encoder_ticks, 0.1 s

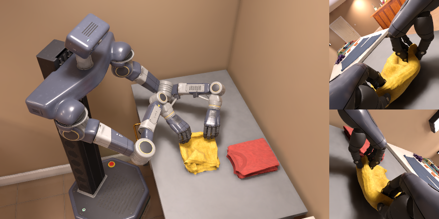R joints -17 66 -84 81 17 -111 106, 456 110 887, 23 -8 -97, 92 -32 24, 3, tips 17 42 122, 22 61 125, 4 60 125, -13 58 122, -27 57 110. L joints 30 48 -29 64 73 -96 -73, 553 171 886, 4 -24 -97, -14 96 -24, 3, tips 16 -43 122, 21 -61 125, 4 -61 125, -13 -57 122, -27 -58 109. Torso joints 546. Base. Camera 743 -876 2180, -25 64 -73, 93 37 0
1853,2805,1091,2965,2244,790,3249,3,17,42,122,22,61,125,4,60,125,-13,58,122,-27,57,110,2388,2598,1721,2778,2881,953,1215,3,16,-43,122,21,-61,125,4,-61,125,-13,-57,122,-27,-58,109,546,0,0,2048

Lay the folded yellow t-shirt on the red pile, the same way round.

1865,2825,1111,2990,2254,766,3226,0,19,65,111,20,44,118,4,53,122,-13,56,121,-27,57,110,2376,2622,1730,2790,2889,940,1250,0,18,-63,111,20,-45,119,4,-54,121,-13,-56,122,-27,-58,109,546,0,0,2048
